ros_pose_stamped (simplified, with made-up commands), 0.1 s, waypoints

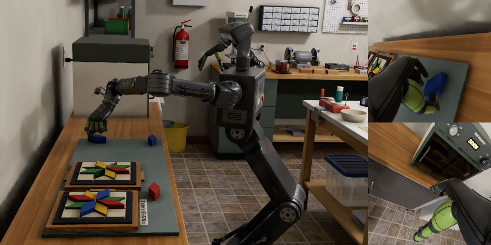R 250 -321 260, -1 0 -100, 97 26 -1, 96, tips 15 -12 123, 21 106 124, 4 106 125, -13 107 122, -28 104 102. L 547 403 43, 0 0 -100, -32 -95 0, 21, tips 17 -21 107, 17 -72 107, 7 -43 74, -10 -40 66, -21 -39 59. Base. Camera -382 2106 615, 29 -92 -25, -95 -31 4
right_pose: {position: {x: 0.2503, y: -0.3211, z: 0.2604}, orientation: {x: -0.608, y: -0.794, z: 0.003, w: 0.004}}
right_gripper: {position: 0.0960}
right_thumb: {thumb_x: 0.0150, thumb_y: -0.0121, thumb_z: 0.1231}
right_index: {index_x: 0.0211, index_y: 0.1057, index_z: 0.1242}
right_middle: {middle_x: 0.0040, middle_y: 0.1063, middle_z: 0.1253}
right_ring: {ring_x: -0.0125, ring_y: 0.1067, ring_z: 0.1216}
right_little: {little_x: -0.0281, little_y: 0.1044, little_z: 0.1022}
left_pose: {position: {x: 0.5466, y: 0.4033, z: 0.0433}, orientation: {x: -0.987, y: 0.162, z: 0.002, w: 0.001}}
left_gripper: {position: 0.0215}
left_thumb: {thumb_x: 0.0172, thumb_y: -0.0214, thumb_z: 0.1065}
left_index: {index_x: 0.0169, index_y: -0.0724, index_z: 0.1073}
left_middle: {middle_x: 0.0065, middle_y: -0.0433, middle_z: 0.0738}
left_ring: {ring_x: -0.0097, ring_y: -0.0399, ring_z: 0.0661}
left_little: {little_x: -0.0209, little_y: -0.0395, little_z: 0.0595}
base: {forward: 0.0000, left: 0.0000, turn_left: 0.000}

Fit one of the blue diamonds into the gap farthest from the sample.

right_pose: {position: {x: 0.2506, y: -0.3213, z: 0.2603}, orientation: {x: -0.610, y: -0.792, z: 0.002, w: 0.001}}
right_thumb: {thumb_x: 0.0149, thumb_y: -0.0120, thumb_z: 0.1231}
left_pose: {position: {x: 0.5454, y: 0.4037, z: 0.0297}, orientation: {x: -0.986, y: 0.165, z: 0.002, w: 0.003}}
left_gripper: {position: 0.0219}
left_thumb: {thumb_x: 0.0171, thumb_y: -0.0221, thumb_z: 0.1063}
left_index: {index_x: 0.0170, index_y: -0.0716, index_z: 0.1073}
left_middle: {middle_x: 0.0065, middle_y: -0.0434, middle_z: 0.0736}
left_ring: {ring_x: -0.0098, ring_y: -0.0406, ring_z: 0.0653}
left_little: {little_x: -0.0207, little_y: -0.0395, little_z: 0.0595}
base: {forward: 0.0000, left: -0.0001, turn_left: 0.000}
